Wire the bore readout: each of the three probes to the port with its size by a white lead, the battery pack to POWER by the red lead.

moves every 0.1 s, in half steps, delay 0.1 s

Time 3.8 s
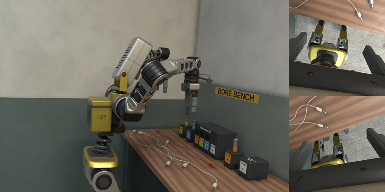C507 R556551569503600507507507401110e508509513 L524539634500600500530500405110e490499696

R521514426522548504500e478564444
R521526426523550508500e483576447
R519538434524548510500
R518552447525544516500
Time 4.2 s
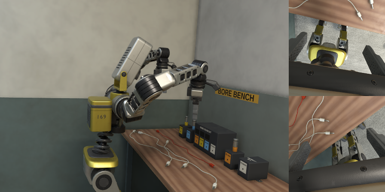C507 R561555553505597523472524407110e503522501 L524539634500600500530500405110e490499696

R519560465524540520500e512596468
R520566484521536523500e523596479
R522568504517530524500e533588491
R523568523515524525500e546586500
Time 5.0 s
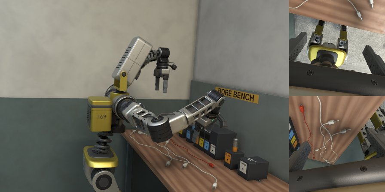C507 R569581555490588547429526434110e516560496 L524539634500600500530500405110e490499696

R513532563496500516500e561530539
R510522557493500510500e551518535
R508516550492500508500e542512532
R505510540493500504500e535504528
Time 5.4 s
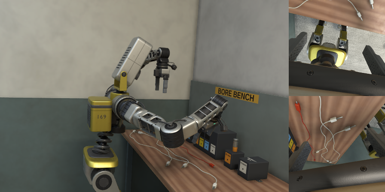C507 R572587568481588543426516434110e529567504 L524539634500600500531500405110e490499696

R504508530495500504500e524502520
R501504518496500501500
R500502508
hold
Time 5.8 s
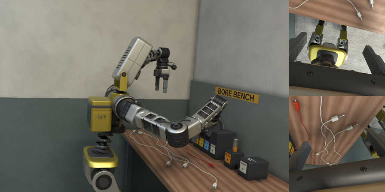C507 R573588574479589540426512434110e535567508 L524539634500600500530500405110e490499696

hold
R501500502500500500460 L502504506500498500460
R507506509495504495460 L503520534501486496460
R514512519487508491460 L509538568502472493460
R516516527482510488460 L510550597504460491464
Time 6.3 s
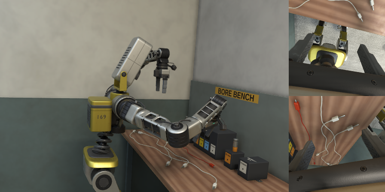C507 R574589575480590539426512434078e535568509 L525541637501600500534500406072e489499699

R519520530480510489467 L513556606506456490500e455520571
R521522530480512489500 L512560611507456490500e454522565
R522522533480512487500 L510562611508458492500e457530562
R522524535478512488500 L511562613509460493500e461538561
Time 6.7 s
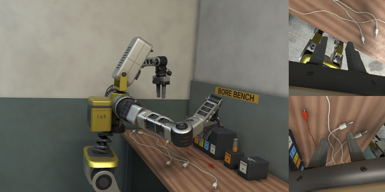C507 R578593581490596527422509439036e541569515 L527553658508600505561499421036e480504713

R523526537478510489500 L511562613509464493500e464540556
R523526537481510491500e531494543 L511562613509466493500e465542551
R523526537480510489500e528486542 L511564613509466493500e467544547
R523526537480510489500e528482542 L511564613509466495500e470544542
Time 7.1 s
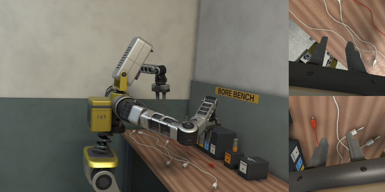C507 R582598588500599512417507444036e548569524 L530566682510599513580500440036e472513726

R523528537481510491500e527484546 L511564613509466495500e473544537
R522528535481508493500e526488549 L510564611509466495500e477552536
R520528536481508493500e523488554 L510564611509466495500e483562536
R520528534481510491500e521486554 L509566614510468497500e487570535
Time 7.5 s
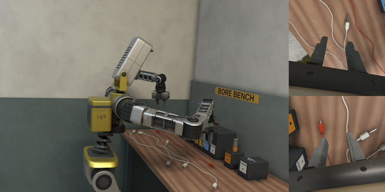C507 R587604596507600498414505449036e554566534 L532580706509597521593500462036e466523734

R520528534481510491500e521490559 L509566614510466497500e491560525
R520530534481508491500e517490562 L508568612510464499500e495554520
R519530532479508493500e516488564 L510566609510464499500e504546513
R518530528479510491500e513492567 L510568609512462499500e511540509
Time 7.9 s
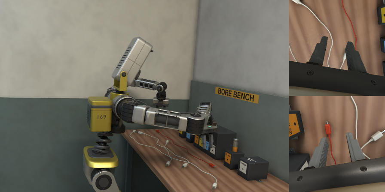C507 R591610603512598483411503454036e558564546 L533594730504596529599500487036e464536740

R516532527477510492500 L509570607512460499500e516538506
R513532523479508493500 L508572604513458501500e532536502
R512534520484506496500 L507572600513458501500e543530496
R508532512491504496500 L506570581511466501500e544526494
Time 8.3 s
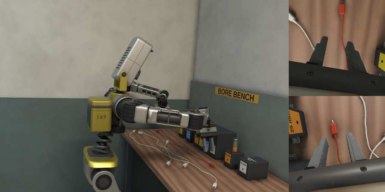C507 R595617609515593466408501460036e560564561 L535610753494593537599501516036e468544742

R504530507493502498500 L506564559506476500500e542524493
R503518503 L507538531504486499500
hold
L504498499
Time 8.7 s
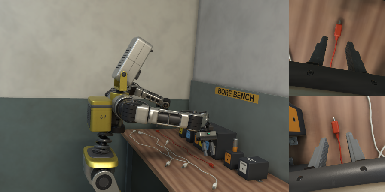C507 R596623611516591461407500462036e560566567 L535623766485591539594500535036e476549740

hold
hold
hold
R509518479500502500500 L493518521500498500500e495520504
R516536462 L486538539
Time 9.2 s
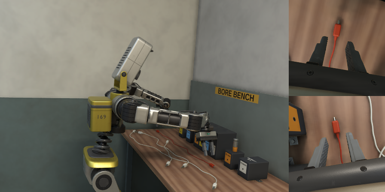C507 R596623611516591461407500462036e560566567 L536622766486591540594500535036e476549740

R515548465500502500500 L484550538501496502500
R507544481500502500500 L491544519
R502538493 L498538507500498500500
R501528498 L499528502
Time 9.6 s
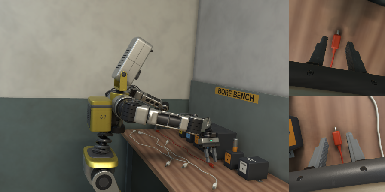C507 R599631605515591460407500464036e560570563 L533631773484590539593500537036e476554741

R500516500 L500516500
R500508500 L500508500
hold
hold
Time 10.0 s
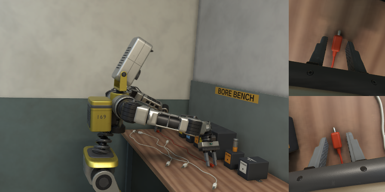C507 R599635605515591460407500464036e559572563 L533635773484591539593500538036e477556740

R500500500500500500464 L500500500500500500464
hold
hold
hold
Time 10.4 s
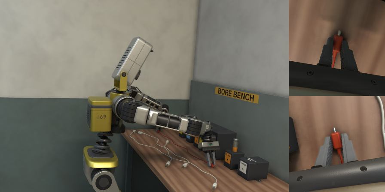C507 R599635605515591460407500464016e559572563 L533635773484591539593500538015e477556740

hold
hold
R500482500500498500500 L509472481500512500500
R501466498500494500500 L520450459500524500500
R506460490500482500500 L534448428500540500500
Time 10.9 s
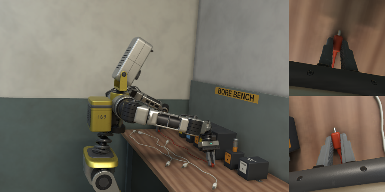C507 R599633605516591461407500463015e559571563 L535632771487591540595500532015e476555740

R510466483500468500500 L544466405500552500500
R511472478500460500500 L552476388500552500500
R512478476500458500500 L554484383500548500500
R515484471500458500500 L555488379498544501500e548484480
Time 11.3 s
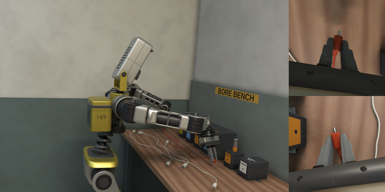C507 R601626601525591465418500442015e560566556 L544625750501590543600500498015e476551740

R516488468501458502500 L555492379498540501500e557482474
R517490464501460502500 L553494377500536500500
R516492462500460500500 L553496377500536500500
R518492462500458500500 L555496377500536500500
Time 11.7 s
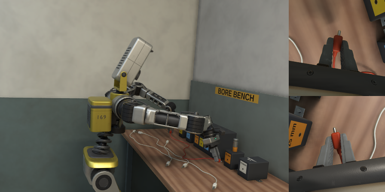C507 R604624594533591474440500420015e558564544 L555623724513590541595500469015e487548735

R520494459500458500500 L555498377498534501500
R519498457502460499500 L555500377498534501500
R519500457502460499500 L557500376499534498500
R520502459500460500500 L557500376499534498500e566502432
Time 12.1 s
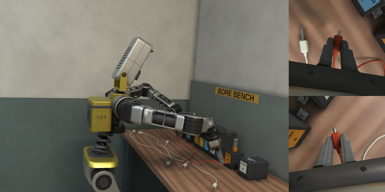C507 R608623585540591486466500406015e553562532 L567623698522591536584501446015e502548725

R520502461500460500500 L557502378500534500500e564504424
R519504464500458500500 L557502378498536501500e557506422
R519504465500458500500 L557504376500540500500
R519506470500458500500 L557504378499544498500
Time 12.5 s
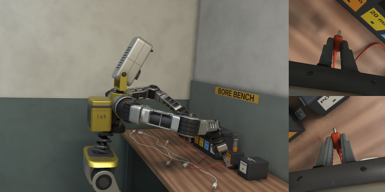C507 R612623577542591499496500400015e548562522 L579623671531591529567501426015e515549709

R520506476500460500500 L558506380499544498500
R523508479499462498500 L560508388498544499500
R526508482499466498500 L561508398499542498500
R526508489500480500500 L556508426499530498500
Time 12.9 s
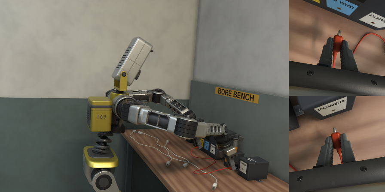C507 R617625572541591510524500403015e544562517 L591625646538591517540500409015e524553691

R526506497500492500500 L550508455500516500500
R518504503 L531504483
L512502497
hold
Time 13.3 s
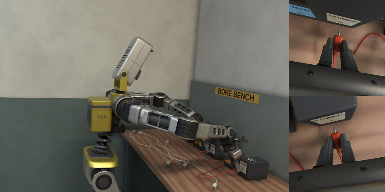C507 R622626571540591513531500405015e545563519 L599626638540591513530500405015e526558678

hold
R509500504501500498500 L510500506
R519500507502500493500 L517500510
R521502509 L517500508
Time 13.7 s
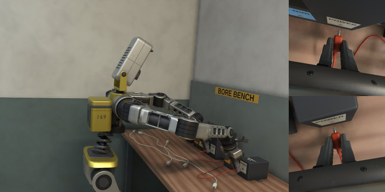C507 R623626572541590514531500405015e545563519 L601626639540591513531500405015e527558678

R516502506 L514500506499500498500
R514500506501500498500 L516500504
R519498507 L518502505501500498500
R527500509503500495500 L525502508501500496500
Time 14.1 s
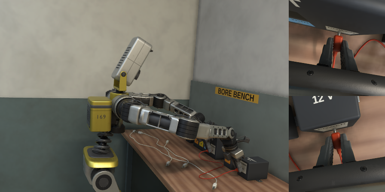C507 R625626573543589514531500405015e546564521 L603626639540591513530500405015e527559676

R532502510 L528502511500500494500
R525502508501500496500 L521500509501500496500
hold
R522502506502500493500
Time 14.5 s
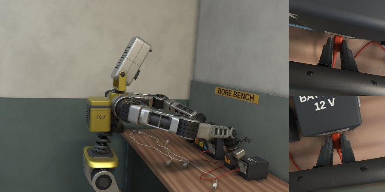C507 R627626573543589514531500405015e548564523 L605626640541590513530500405015e527561674

hold
L521502509
R532502510 L528502511
R537504513 L535502513502498493500
R539504512504500491500 L537504513
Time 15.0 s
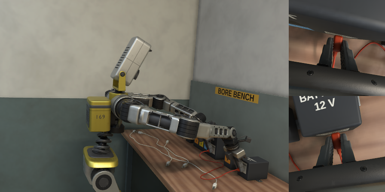C507 R627626573542590514531500405016e548564523 L605626640540591513530500405015e527561674

R537504513
L535504513500500492500
hold
hold
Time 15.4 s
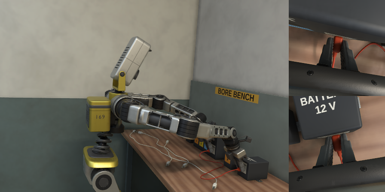C507 R628626574543589514531500405016e549565524 L605626640540591514531501405016e527561673

L539504512
L541504513
hold
L534504511
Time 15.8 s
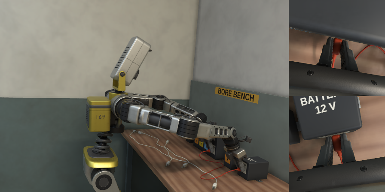C507 R628626574543589514531500405016e549565524 L606626640540591514531501405016e527562672

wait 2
R519502507501500496500 L521502507500500494500
R507502502501500498500 L507502502499500496500
R505502503 L505500503
L505500503499500498500
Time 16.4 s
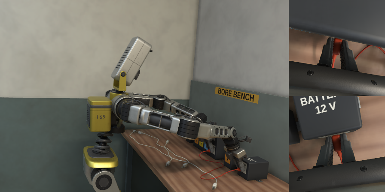C507 R628626574543589514531500405016e548564523 L606626640540591513531500405015e527561674

R507502502500498500500
hold
hold
R502502501 L502500499
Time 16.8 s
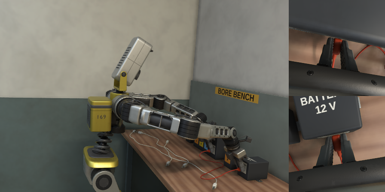C507 R628626574543589514531500405015e548564523 L606626640540591513531500405015e527561674

R498502499500500500500 L498500499500500500500
hold
L496500499
hold
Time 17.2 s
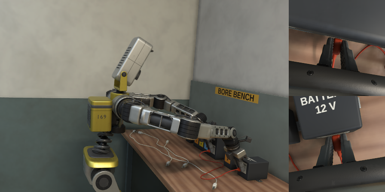C507 R628626574543589514531500405015e548564522 L606626640541590513531500405015e527560675

hold
R496502499501500502521 L496500499501500502521
hold
hold
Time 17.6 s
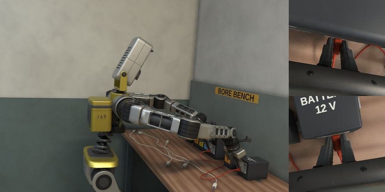C507 R628626574543589514531500405017e548564522 L606626640541590513531500405019e527560675

L500500500
R500494500500502500500 L498496501
R483470492500512500500 L485474500500498500500
R466448483500526500500 L469448507500492500500
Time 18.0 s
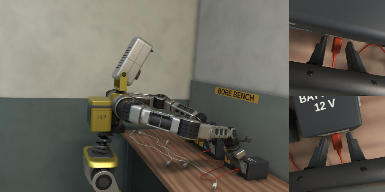C507 R627626573543589514530500405036e547564522 L606626640540591513531500405036e527560675

R461450473500548500500e485474477 L449436527500482500500
R463466471499566502500e493478490 L436440547498470501500
R462480469499574502500e499484498 L428456564498464501500
R460486468499578502500 L422468572501464502500
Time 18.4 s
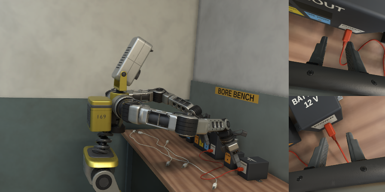C507 R620617568545589500499500400036e545559518 L596614645539591518542500409036e525550686

R457490464501578502500 L422480578501466502500
R453494465500576500500 L423486580501468502500
R452498462500576500500 L421494582501468502500
R450502464501576502500 L421498582501470502500
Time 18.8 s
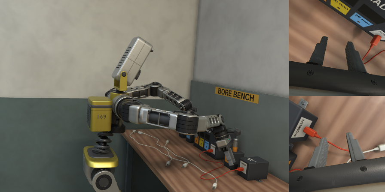C507 R610614561537590476446500416036e545558518 L580609661533591526563499422036e518543702

R450506464501578502500 L421504582501470502500
R453510467501578502500 L422510584501468502500
R456512471501576502500 L423516582501466502500
R460512476500576500500 L425520579500464500500e447500554
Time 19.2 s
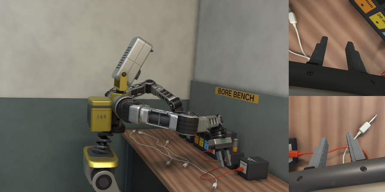C507 R600615554518590461409500458036e546559519 L563609678526591533579500438036e508541717

R465514481500576500500 L430530576500460500500
R471516485502576499500 L438540567501456502500
R476524490502574499500e504508507 L453552548501462502500
R481528493500568500500e507508510 L470554527501472502500
